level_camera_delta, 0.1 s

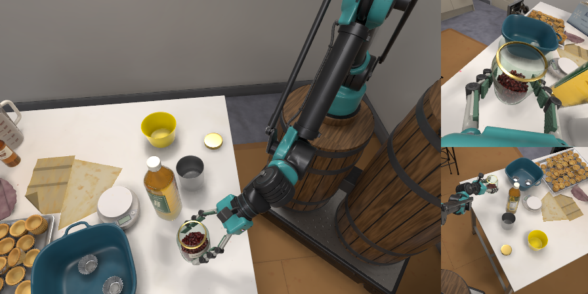R -72 743 236, -77 53 -35, -41 0 91, 76. Camera 864, 0 81 59, 100 0 0

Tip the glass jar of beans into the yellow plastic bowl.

R499496500500500500491
